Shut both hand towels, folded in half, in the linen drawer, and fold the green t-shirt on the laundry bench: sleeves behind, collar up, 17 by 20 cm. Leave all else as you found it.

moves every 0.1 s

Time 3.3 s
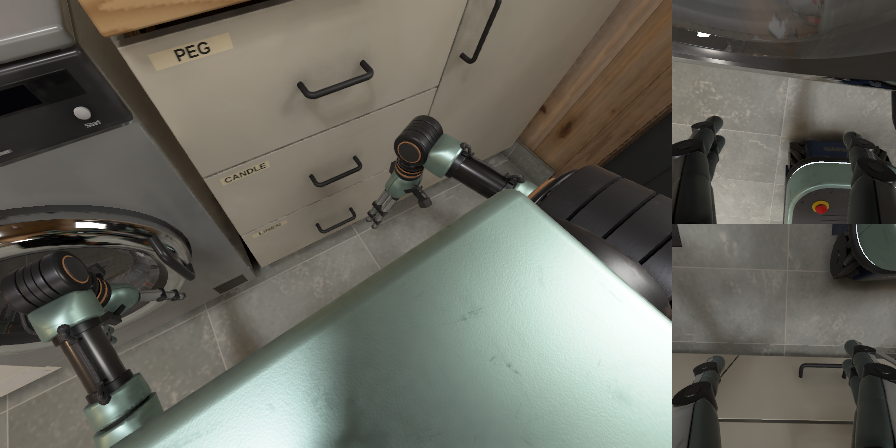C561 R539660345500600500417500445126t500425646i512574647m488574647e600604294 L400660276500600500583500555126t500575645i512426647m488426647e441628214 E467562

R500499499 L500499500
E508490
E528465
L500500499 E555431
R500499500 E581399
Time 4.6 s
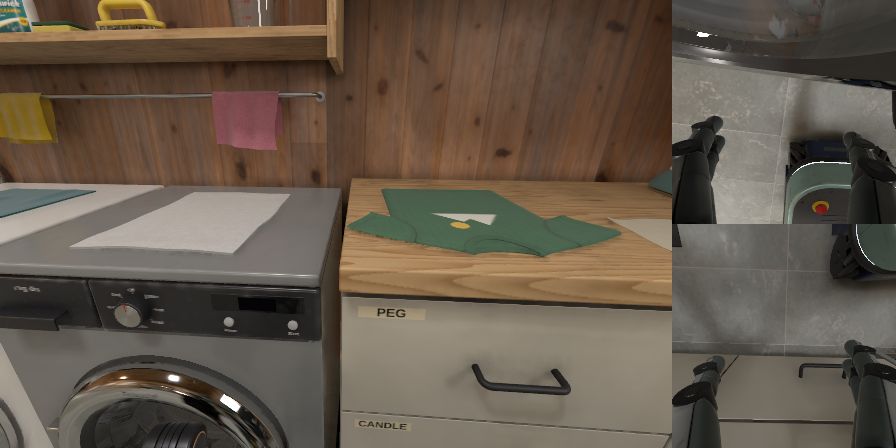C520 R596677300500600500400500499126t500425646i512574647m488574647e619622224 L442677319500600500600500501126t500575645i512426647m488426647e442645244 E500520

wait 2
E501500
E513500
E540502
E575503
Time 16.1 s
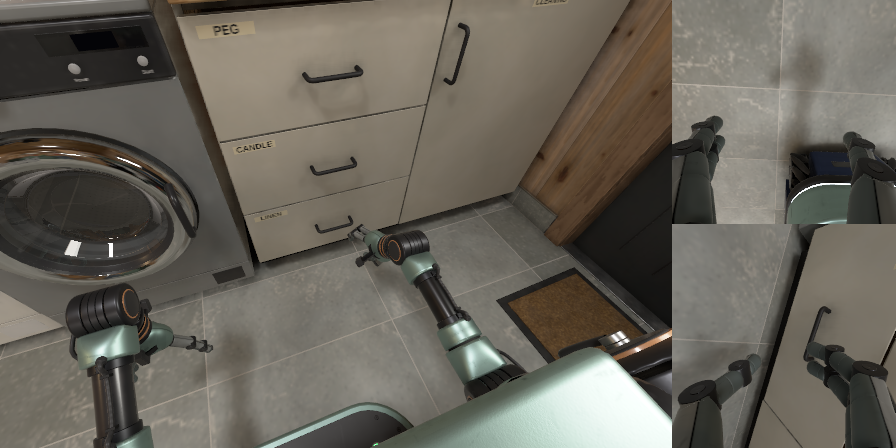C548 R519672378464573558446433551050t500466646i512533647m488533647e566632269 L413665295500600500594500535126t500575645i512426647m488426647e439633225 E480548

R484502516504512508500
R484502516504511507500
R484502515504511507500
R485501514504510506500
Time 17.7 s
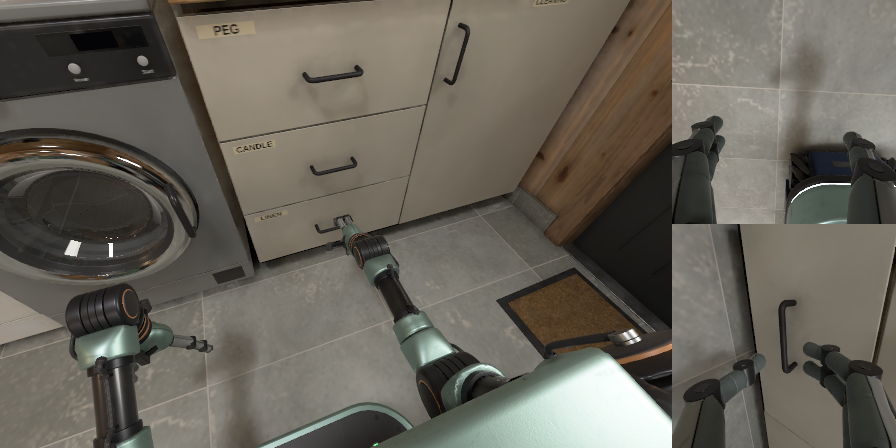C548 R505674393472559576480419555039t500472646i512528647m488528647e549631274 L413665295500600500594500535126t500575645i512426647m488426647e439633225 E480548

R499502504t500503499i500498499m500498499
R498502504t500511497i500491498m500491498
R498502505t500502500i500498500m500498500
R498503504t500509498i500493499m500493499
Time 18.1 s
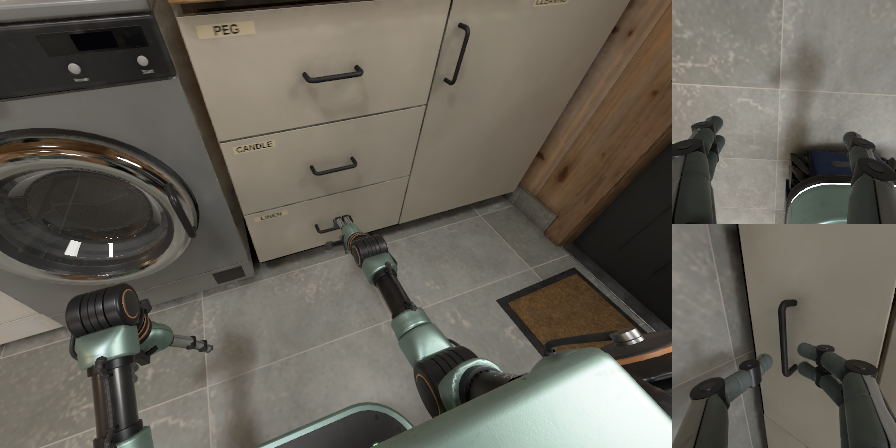C548 R505676395472559576480419555024t500480644i512522646m488522646e548630276 L413665295500600500594500535126t500575645i512426647m488426647e439633225 E480548

R499502504t500496501i500502501m500502501
R499502504t500496501
R499502505i500503501m500503501
R498503504
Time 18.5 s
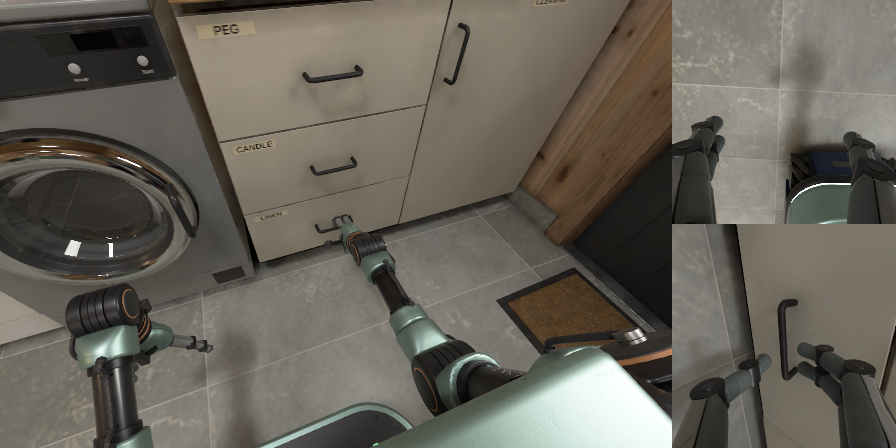C548 R504677397472559576480419555029t500477645i512523646m488523646e547629279 L413665295500600500594500535126t500575645i512426647m488426647e439633225 E480548

R498503505
R498502504
R499502504
R499502504
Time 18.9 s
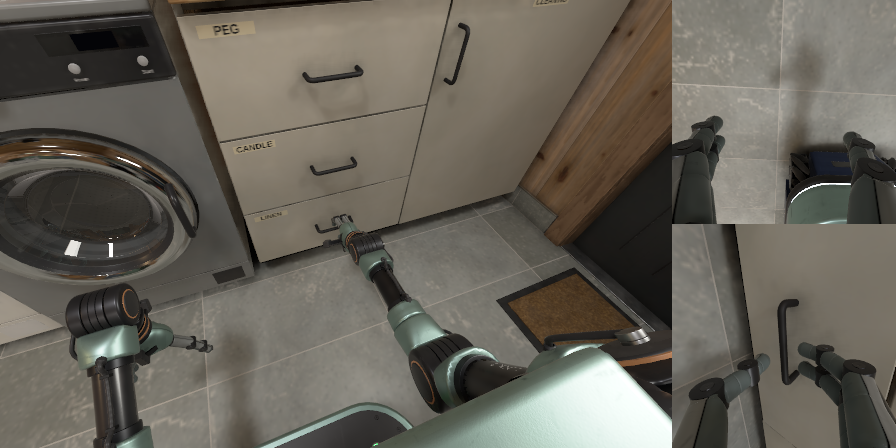C548 R503679398472559576480419555030t500476645i512523647m488523647e546628281 L413665295500600500594500535126t500575645i512426647m488426647e439633225 E480548

R499502505
R498502505
R498502504
R498502504
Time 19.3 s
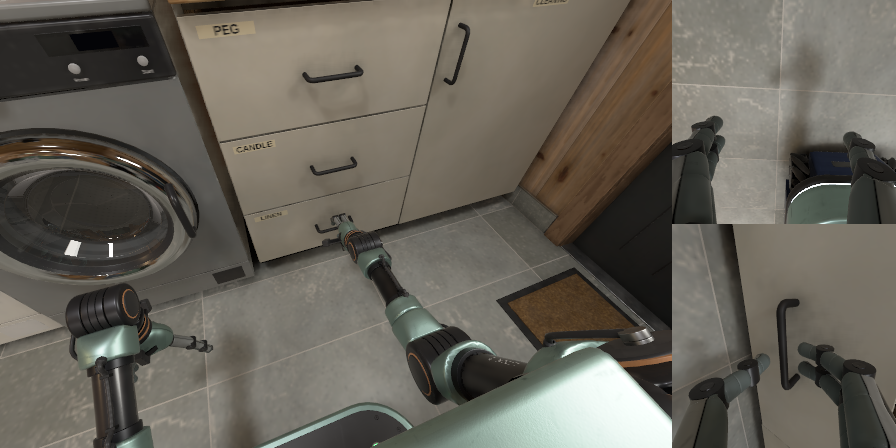C548 R503680401472559576479419555030t500476645i512523647m488523647e545627283 L413665295500600500594500535126t500575645i512426647m488426647e439633225 E480548

R499502504
R499503504
R499502504
R498502505
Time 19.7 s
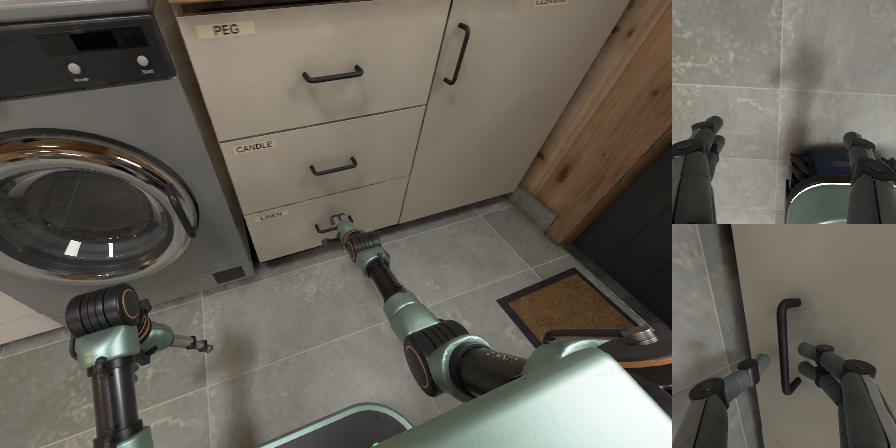C548 R502682402472559576480419555030t500476645i512523647m488523647e544626286 L413665295500600500594500535126t500575645i512426647m488426647e439633225 E480548

R498502505500499500500
R498503504
R499502504
R499502504
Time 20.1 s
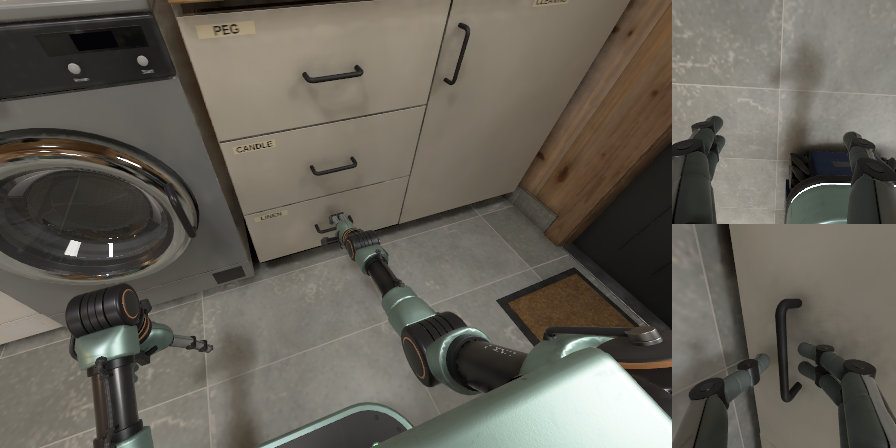C548 R501683404472559576479419555030t500476645i512523647m488523647e543624289 L413665295500600500594500535126t500575645i512426647m488426647e439633225 E480548

R499502504
R499501503
hold
R500499500
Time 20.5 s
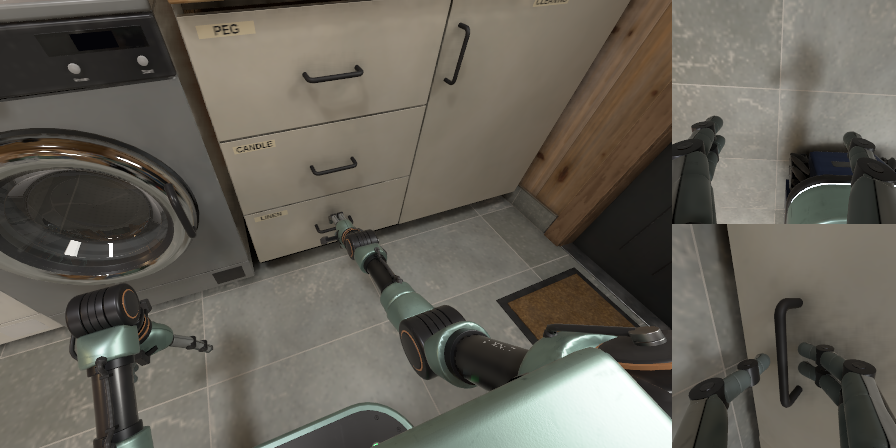C548 R501684406471559576479419555030t500476645i512523647m488523647e543623291 L413665295500600500594500535126t500575645i512426647m488426647e439633225 E480548

hold
R500499500
hold
Rt500505500i500495500m500495500
hold
Rt500505500i500495500m500495500
Rt500505500i500495500m500495500
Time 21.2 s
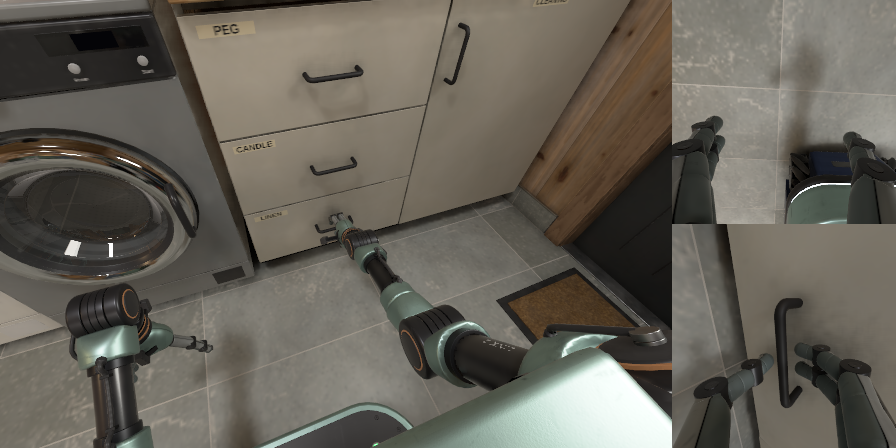C548 R501684406472559576479419555022t500480646i512519647m488519647e543623291 L413665295500600500594500535126t500575645i512426647m488426647e439633225 E480548

Rt500505500i500495500m500495500
Rt500505500i500495500m500495500
Rt500505500i500495500m500495500
Rt500505500i500495500m500495500
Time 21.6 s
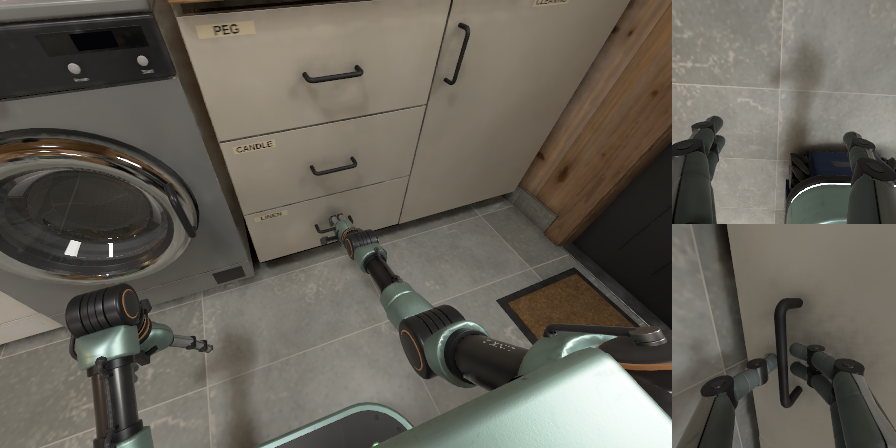C548 R501684406472559576479419555010t500486646i512514647m488514647e543623291 L413665295500600500594500535126t500575645i512426647m488426647e439633225 E480548

Rt500501500i500495500m500495500
Rt500499500i500494500m500494500
Rt500502499i500499499m500499499
Rt500516493i500490495m500490495
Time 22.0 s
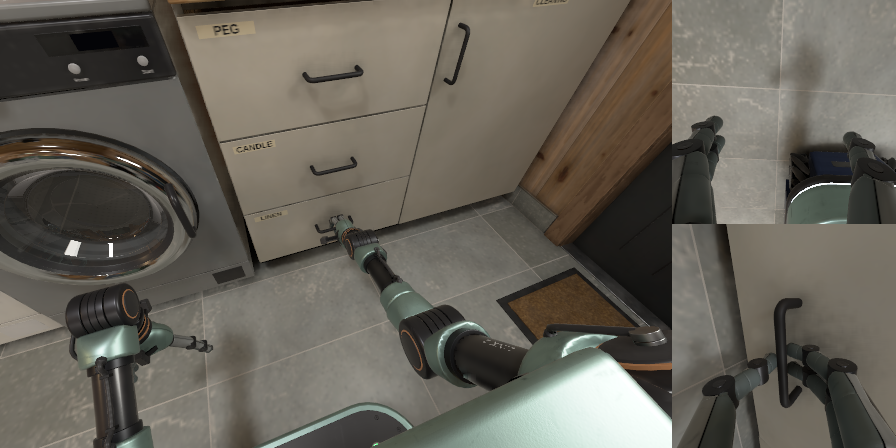C548 R501684406471559576479419555007t500486646i512509647m488510647e543623291 L413665295500600500594500535126t500575645i512426647m488426647e439633225 E480548

Rt500529484i500482490m500482490
Rt500534478i500475486m500475486
Rt500531479
Rt500530480
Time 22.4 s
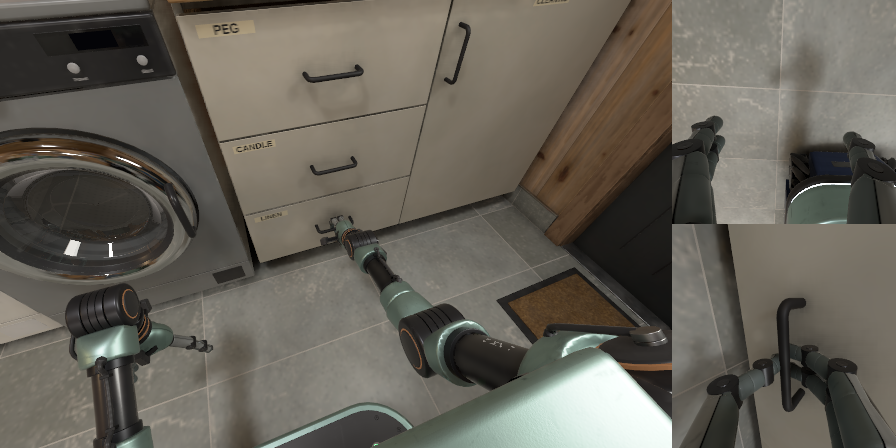C548 R501686405472560575479420556000t500496642i512504644m488504644e543623291 L413665295500600500594500535126t500575645i512426647m488426647e439633225 E480548

Rt500524484i500481489m500481489
Rt500523485m500484491
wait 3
R500490498i500482489
R501490496
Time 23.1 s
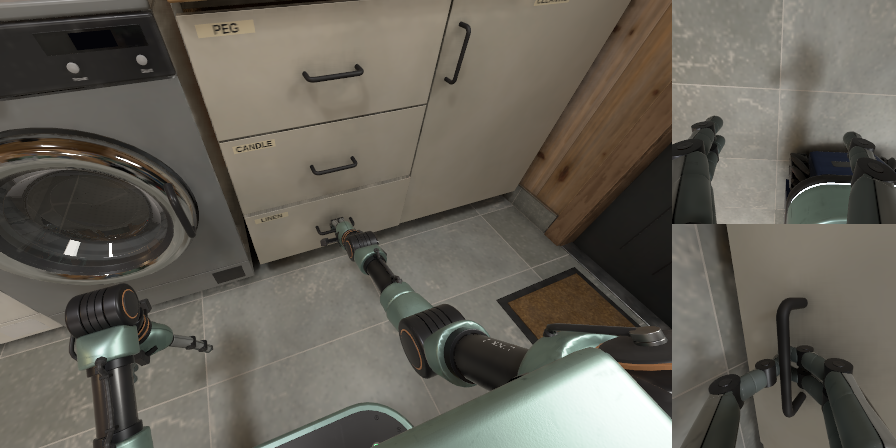C548 R501686405472560575479420556000t500496642i512502643m488502643e543623290 L413665295500600500594500535126t500575645i512426647m488426647e439633224 E480548

R502490495
R502490495
R502490495t500523486i500481488m500484492
R502490495
